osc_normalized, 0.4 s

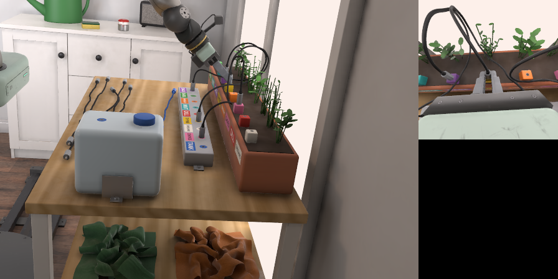R 740 34 142, 72 2 -70, 3 -100 1, 13. Base. Camera 540 -1276 470, 12 92 -37, 99 -9 10

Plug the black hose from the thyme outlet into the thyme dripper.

[0.000, 0.000, 0.003, 0.003, -0.005, 0.000, 0.59, 0.000, 0.000, 0.000]
